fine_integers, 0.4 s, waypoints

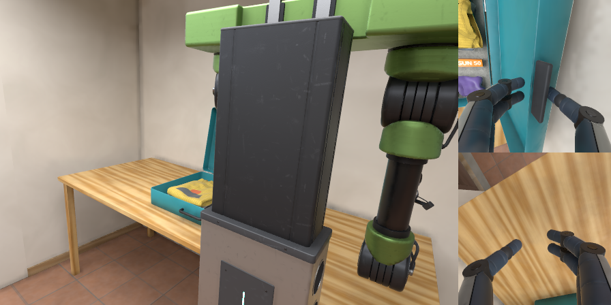R 485 -247 208, 9 0 -100, -94 34 -8, 38, tips 0 -28 146, 12 27 147, -12 27 147. L 831 567 541, 40 0 -91, 91 0 40, 30, tips 0 24 145, 12 -23 147, -12 -23 146. Base. Camera -574 -208 636, 81 54 -23, 57 -82 6
48532,-24667,20841,-17591,25158,-819,3772,0,-2794,14561,1152,2679,14680,-1151,2695,14689,83131,56652,54128,19935,19905,4216,2982,0,2407,14505,1151,-2309,14666,-1151,-2261,14645,0,0,0

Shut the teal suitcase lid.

48528,-24662,20840,-17586,25151,-819,3765,0,-2801,14557,1151,2690,14674,-1151,2706,14683,82793,56707,54010,19937,19907,4205,2815,0,2307,14505,1151,-2109,14666,-1152,-2249,14650,-5,0,0
